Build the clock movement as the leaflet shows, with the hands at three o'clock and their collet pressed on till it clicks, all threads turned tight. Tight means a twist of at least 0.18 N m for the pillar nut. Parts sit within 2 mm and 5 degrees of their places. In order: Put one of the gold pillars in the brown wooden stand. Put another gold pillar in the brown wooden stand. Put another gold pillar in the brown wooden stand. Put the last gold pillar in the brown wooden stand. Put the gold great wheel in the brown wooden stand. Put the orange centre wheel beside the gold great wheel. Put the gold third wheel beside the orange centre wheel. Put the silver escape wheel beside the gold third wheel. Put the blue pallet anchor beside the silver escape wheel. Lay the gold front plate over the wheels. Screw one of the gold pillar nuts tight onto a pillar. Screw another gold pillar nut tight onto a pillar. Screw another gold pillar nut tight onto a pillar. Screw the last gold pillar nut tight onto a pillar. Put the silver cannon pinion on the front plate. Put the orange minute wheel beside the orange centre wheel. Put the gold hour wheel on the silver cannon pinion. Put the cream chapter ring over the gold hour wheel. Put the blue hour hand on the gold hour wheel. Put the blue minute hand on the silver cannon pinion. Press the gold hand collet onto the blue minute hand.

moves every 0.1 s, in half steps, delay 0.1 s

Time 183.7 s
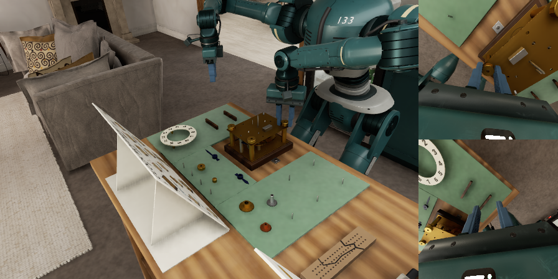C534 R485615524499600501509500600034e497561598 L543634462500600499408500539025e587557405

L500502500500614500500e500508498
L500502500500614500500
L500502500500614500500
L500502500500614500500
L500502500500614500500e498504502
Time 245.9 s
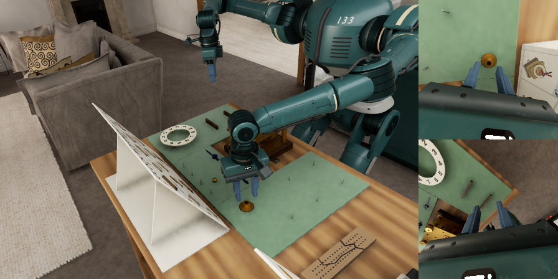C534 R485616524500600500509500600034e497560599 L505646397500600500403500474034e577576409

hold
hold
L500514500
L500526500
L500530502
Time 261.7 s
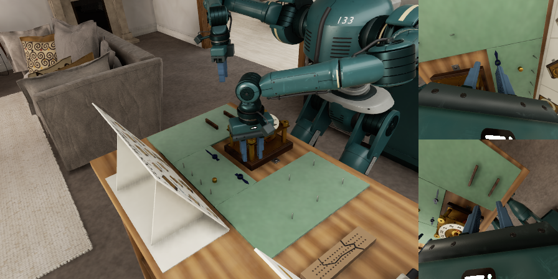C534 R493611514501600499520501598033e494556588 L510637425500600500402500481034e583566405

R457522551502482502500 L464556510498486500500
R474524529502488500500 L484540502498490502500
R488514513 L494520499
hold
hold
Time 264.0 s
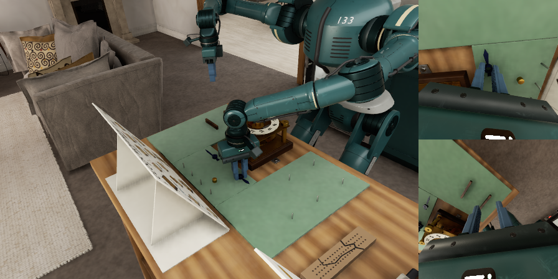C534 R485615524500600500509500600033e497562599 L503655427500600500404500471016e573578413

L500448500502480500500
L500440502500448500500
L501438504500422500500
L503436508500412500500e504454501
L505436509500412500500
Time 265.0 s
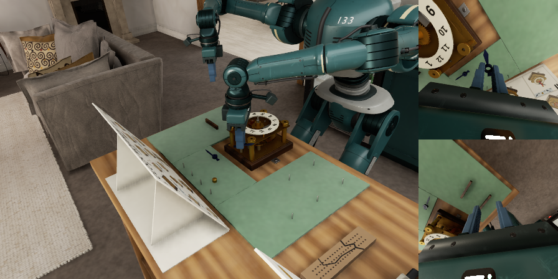C534 R485615524500600500509500600033e497562599 L505626431500600500483500401016e577559412

L521458541500412500500e509454509
L522466545500414500500e509454511
L524472551500412500500e508458513
L525482554500412498500e506464515
L527490556500414498500e506464517
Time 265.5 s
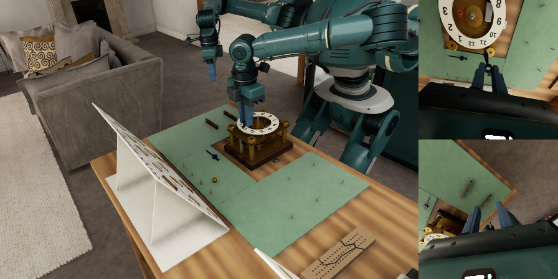C534 R485615524500600500509500600033e497562599 L511616442500600500559500419016e580548414

L527498556502414498500e504466519
L527504556502412500500
L527512556500412500500
L524520549500416498500
L519530541500422498500
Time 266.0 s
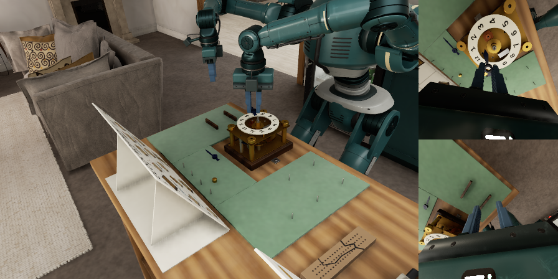C534 R485615524500600500509500600033e497562599 L518616457500600500599500485016e580539420

L513526526500442500500
L506514513500472500500
hold
hold
hold
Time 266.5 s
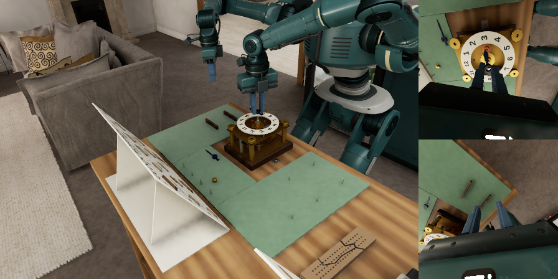C534 R485615524500600500509500600033e497562599 L521621463501600500597499526016e578537424

L500504498500506500500
L500512498500512500500
L500524498500510500500
L500534500
L500534500
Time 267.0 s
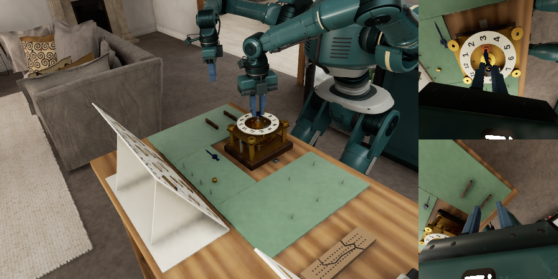C534 R485615524500600500509500600033e497562599 L521623463501600500598499521016e578538423

L500528500
L500516500
hold
hold
L500502500500500500518
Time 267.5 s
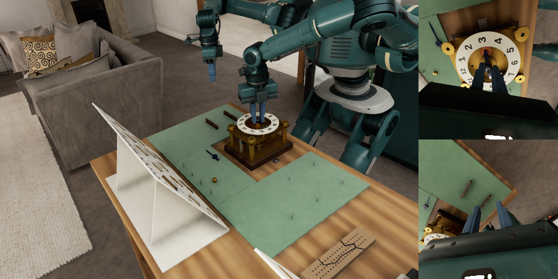C534 R485615524500600500509500600033e497562599 L521629462501600500598499520016e576541423

hold
hold
hold
hold
hold
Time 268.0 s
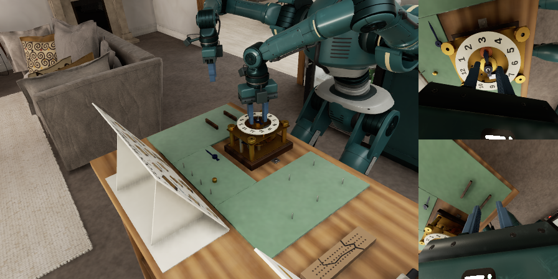C534 R485615524500600500509500600033e497562599 L521629462501600500598499520034e576541423

L500484500
L500454500
L492442497500520502500
L480454495500556502500
L469474492498582500500
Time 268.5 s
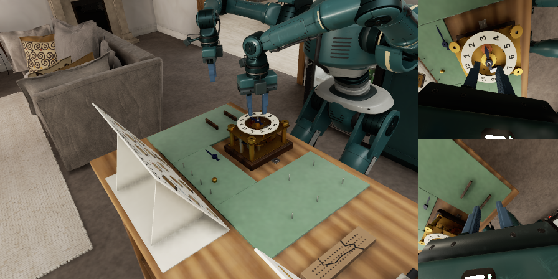C534 R485615524500600500509500600033e497562599 L520621462500600500600500510034e578538423

L461486491496590499500
L457494490496592501500
L455498488496590501500
L455502488496590501500
L457504490494590501500
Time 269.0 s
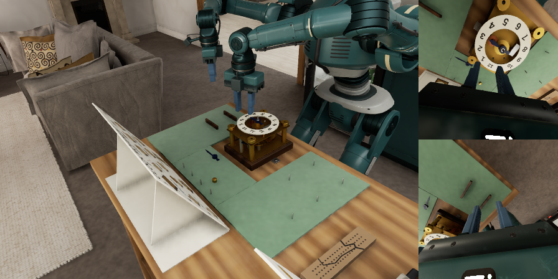C534 R485615524500600500509500600033e497562599 L510618460499600498580500441034e574545423

L459508491494590499500
L457512490494592499500
L459516489494590499500
L461518489494592499500e477522519
L461522489492592497500e477526521
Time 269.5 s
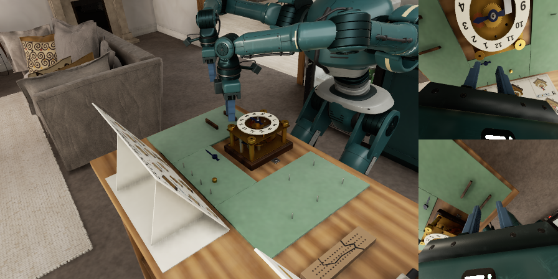C534 R485615524500600500509500600033e497562599 L499620458497600495511496401034e567554426

L463526491492592497500e479530520
L467530494492590497500
L469532492492590497500
L472534494493590495500
L477538493491590495500
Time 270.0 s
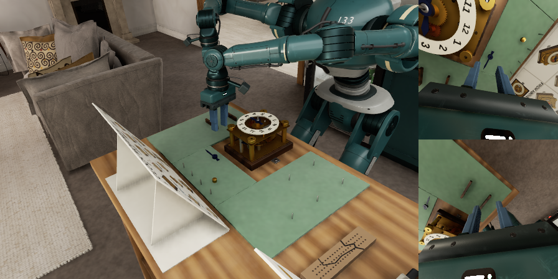C534 R485615524500600500509500600033e497562599 L489628455495600492428491431034e562561431

L481540493491592495500
L482540496491592495500
L486542498491590495500
L490544497491590493500
L492542497489588493500
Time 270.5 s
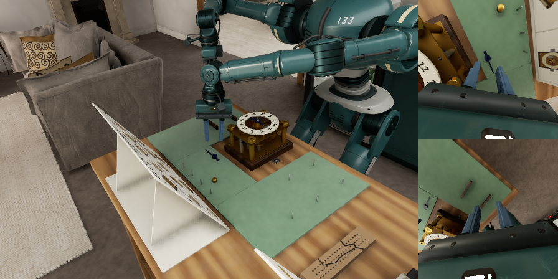C534 R485615524500600500509500600033e497562599 L484639454492599489400493507034e559570435

L494542497489586493500
L498532500493566493500
L500516500497534496500
hold
hold
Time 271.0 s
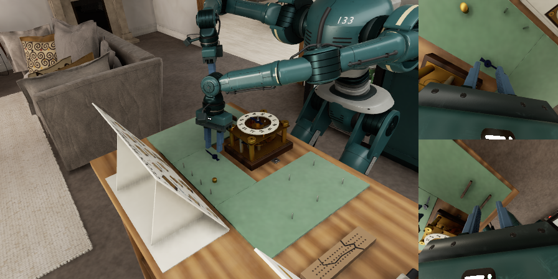C534 R485615524500600500509500600033e497562599 L483646454491599488418500558034e558575436

L500516500
L500534498
L500540500
L500530500
L500516500500500502500
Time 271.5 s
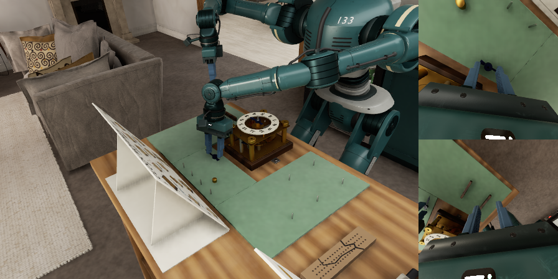C534 R485615524500600500509500600033e497562599 L483653454491599488418500558034e558579437

L500506500
hold
hold
L500500500500500500466
hold
hold
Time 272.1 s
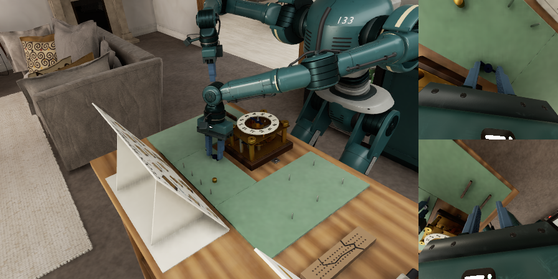C534 R485615524500600500509500600033e497562599 L483654454490599487418499558030e558580437

hold
hold
hold
L500488500
L500468500
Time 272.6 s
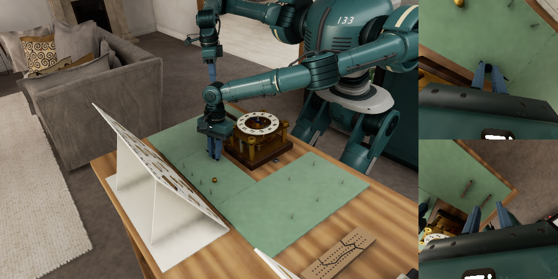C534 R485615524500600500509500600033e497562599 L483654454490599487419500558016e558580437

L500442500
L500420500
L500408500
L500404500
L512414504502480498500
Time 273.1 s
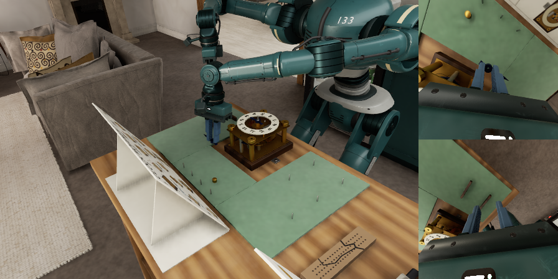C534 R485615524500600500509500600033e497562599 L483635454490599487419499558016e559571435

L535430509506444499500e516448486
L558448516508418499500
L572462517506410497500
L578474518504408497500
L580480520502408496500
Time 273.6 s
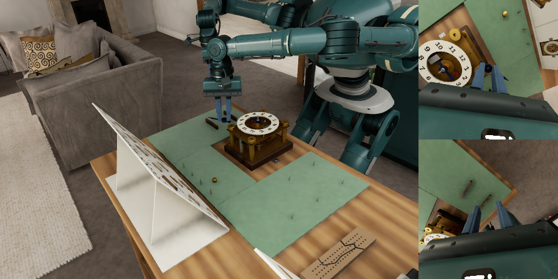C534 R485615524500600500509500600033e497562599 L494621456497599488401499512016e563558430

L584486521501408496500
L584490521499406496500e529462480
L578500520497412496500
L564512516495424495500
L545516512497446496500
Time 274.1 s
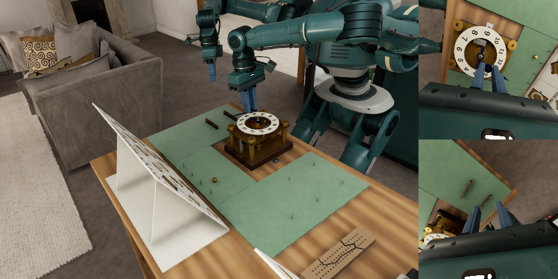C534 R485615524500600500509500600033e497562599 L517618462510599490429500430016e571549424

L520510505499474496500
L506502501500492498500
L500500500
hold
L498502500
L500506500498498500500
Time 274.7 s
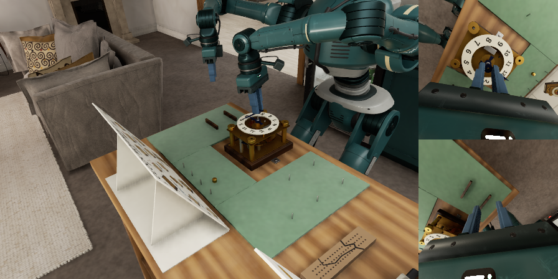C534 R485615524500600500509500600033e497562599 L521620462513599491443500418016e572548423

L500514500
L500522500500498502500
L500520500
L500510500
L500502500
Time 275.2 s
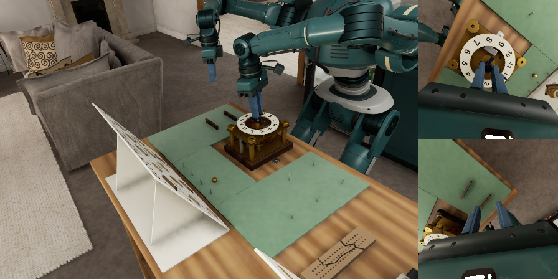C534 R485615524500600500509500600033e497562599 L521623462513599491444499417016e572550422

hold
hold
L500510500
L500518500
L500514500
hold
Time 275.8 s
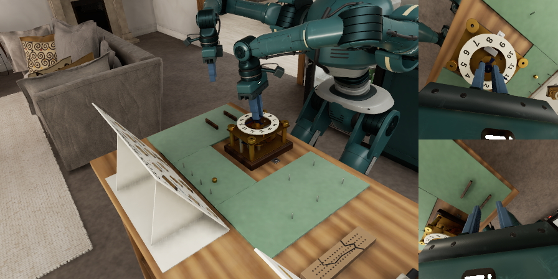C534 R485615524500600500509500600033e497562599 L521626462513599491444499417016e571551422

hold
L500502500500500500514
hold
hold
hold
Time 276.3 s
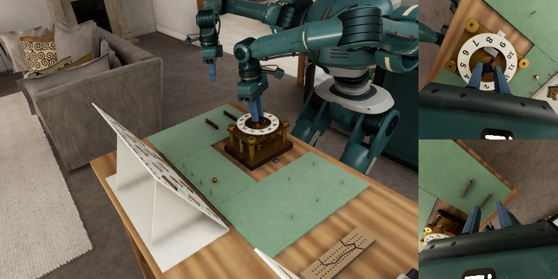C534 R485615524500600500509500600033e497562599 L521626462513599491444499417029e571551422

L500490500
L500472500
L487462488500512500500
L466468465502536502500
L447486445502552502500
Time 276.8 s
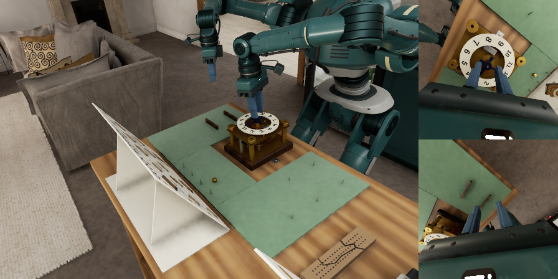C534 R485615524500600500509500600033e497562599 L521623462512599491443499418030e572549422

L438506435502558502500
L438522435500560502500
L438530435498560502500
L438536435498560502500
L439540438498560502500
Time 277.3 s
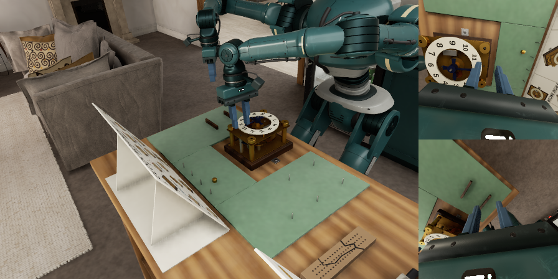C534 R485615524500600500509500600033e497562599 L507622448506599488412499453030e570556422

L443544442496558501500
L443548442494558501500
L445554444494560501500
L448560447494560501500
L459562460494554501500
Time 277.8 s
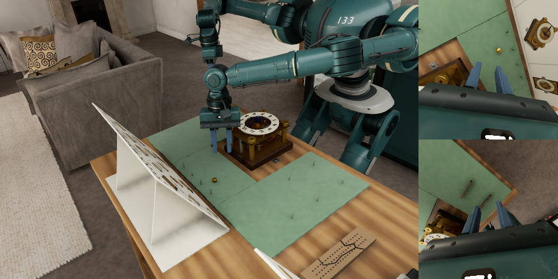C534 R485615524500600500509500600033e497562599 L489635431497599484401499510030e564568425

L471556474494544501500
L484542486494530501500
L495520495496514501500
L498504500
L500500502500500500500
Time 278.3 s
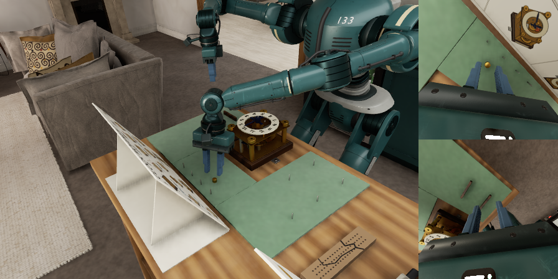C534 R485615524500600500509500600033e497562599 L483647424491598481409500542030e562577429

hold
hold
L500500500
L500502500
L500514500
L500526500
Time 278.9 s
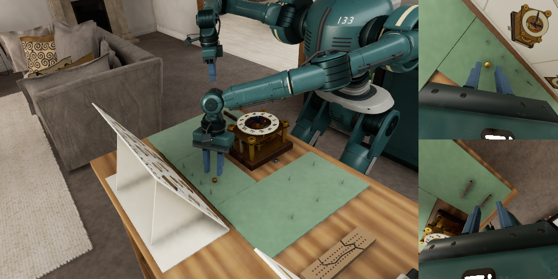C534 R485615524500600500509500600033e497562599 L483647425491598481409499542030e561577429

L500530500
L500524500
L500520500
L500516500
hold
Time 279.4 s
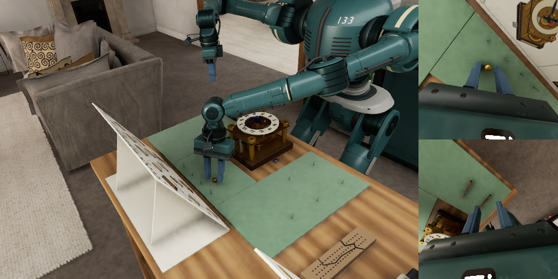C534 R485615524500600500509500600033e497562599 L483653425491598481409500542030e561581430

hold
hold
L500500500500500500470
hold
hold
hold
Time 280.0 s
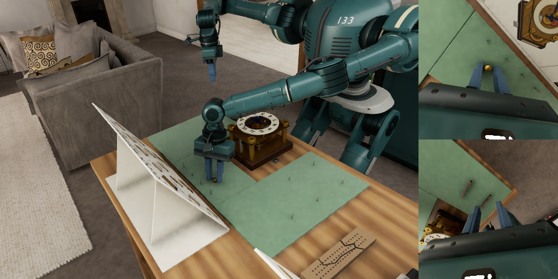C534 R485615524500600500509500600033e497562599 L483654425491598481409499542019e561582431

hold
hold
L500492500
L500480500
L503456504500504500500
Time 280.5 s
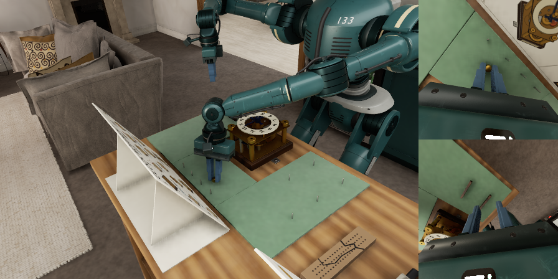C534 R485615524500600500509500600033e497562599 L483653425491598481409500542013e561581430

L512432514500512500500
L527418528502520500500e528432457
L539422541502522498500e533428460
L550430551500522498500
L555438558500522498500
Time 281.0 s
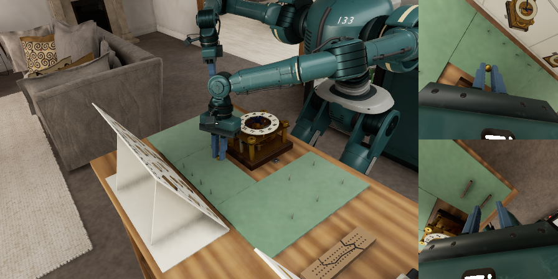C534 R485615524500600500509500600033e497562599 L489635431488598483416499554013e566568422

L559446560502522498500
L560452564502522498500
L564456567500522498500
L566462567500522498500
L566470567500522498500
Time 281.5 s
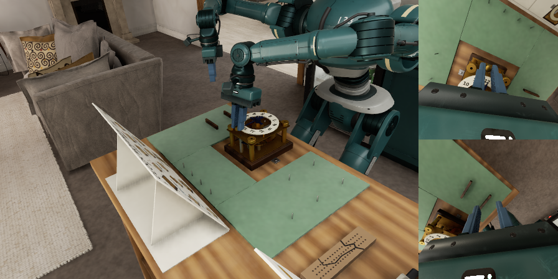C534 R485615524500600500509500600033e497562599 L504623445486598485427500569013e575555416

L566476569500522500500
L559488562500520500500
L546506548500516500500e504488502
L526514530500510498500
L510510513
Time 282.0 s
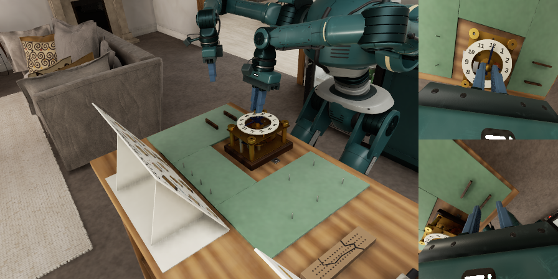C534 R485615524500600500509500600033e497562599 L520619462483598487442500581013e579549414

hold
hold
hold
L500504500
L500510500
L500518500
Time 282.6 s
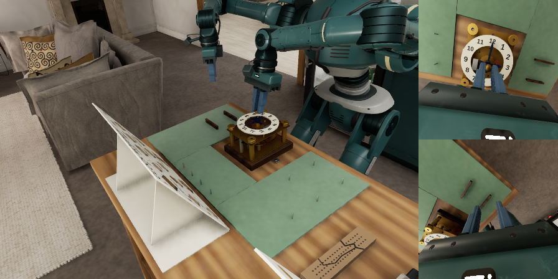C534 R485615524500600500509500600033e497562599 L521620463483598488442500582013e579549414

L500522500
L500516500
hold
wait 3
L500506500
L500512500
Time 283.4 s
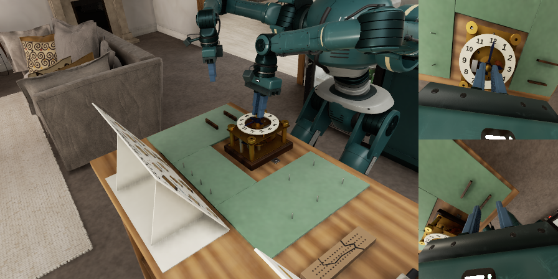C534 R485615524500600500509500600033e497562599 L521624463483598488442500582013e578551414

L500516500
L500520500
hold
hold
L500518500
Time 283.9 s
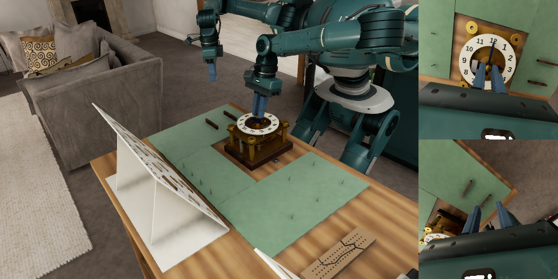C534 R485615524500600500509500600033e497562599 L521624463483598487442500582013e578551414

hold
hold
L500510500
L500504500
L498498500
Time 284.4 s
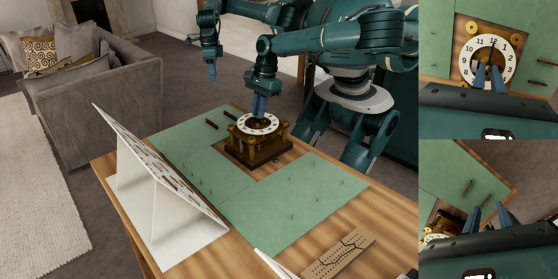C534 R485615524500600500509500600033e497562599 L521624463483598487442500582013e578551414

L498494500
hold
L498492500500500502500
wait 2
L498492500500500502511
hold
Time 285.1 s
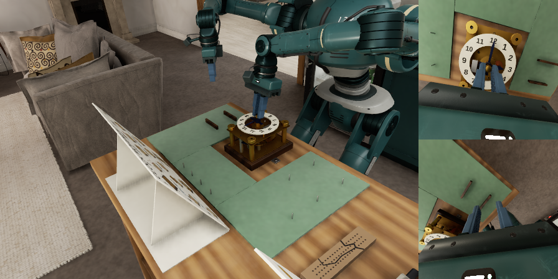C534 R485615524500600500509500600033e497562599 L521624463484598488443500582013e578551414

L500494500
hold
L502496500
L502486500
L517468492502500496500
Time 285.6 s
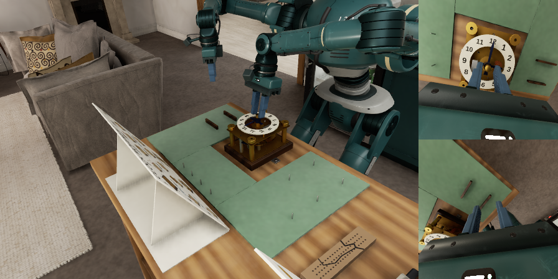C534 R485615524500600500509500600033e497562599 L521623463483598488443500582024e579551414

L545446478507500489500
L569436463512500483500
L584440456514500482500e581482454
L582454458512500483500
L569474465510500485500
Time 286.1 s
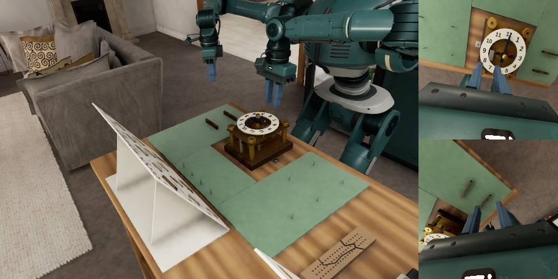C534 R485615524500600500509500600033e497562599 L534610456492600495443499582024e592547406

L547490476506500489500
L524498489
L506500499500500498500
L500500500
hold
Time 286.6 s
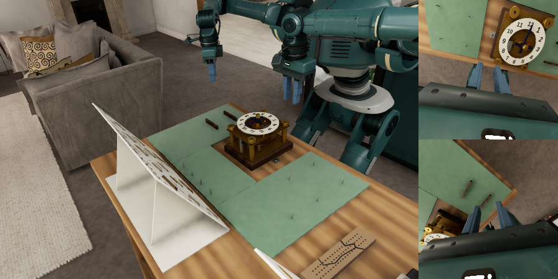C534 R485615524500600500509500600033e497562599 L544607451499600500443500582024e601547401

hold
hold
hold
hold
hold
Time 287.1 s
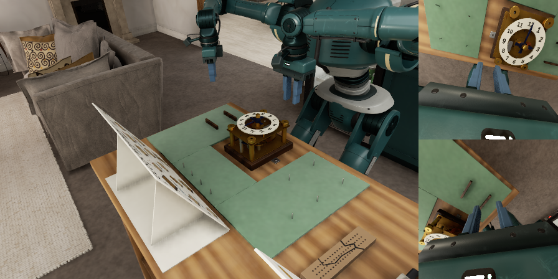C534 R485615524500600500509500600033e497562599 L544606451500600500443500582024e601547401

hold
hold
hold
hold
hold
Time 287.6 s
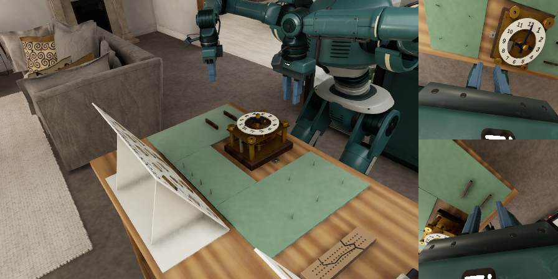C534 R485615524500600500509500600033e497562599 L544607451500600500443500582024e601547401

done
